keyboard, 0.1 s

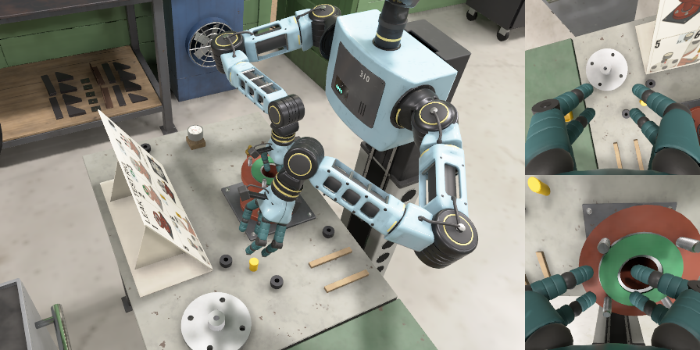R 101 924 911, 0 100 -2, -44 2 90, 39, tips 19 -28 112, 19 28 113, -19 28 113, -19 -28 112. L 36 820 623, -37 91 -19, -24 10 97, 48, tips 19 32 131, 19 -32 131, -19 -32 131, -19 32 131. Base. Camera 1073, 5 71 70, 100 -6 0

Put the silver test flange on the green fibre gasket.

R> a10 r17 w2 k2 e1 j1
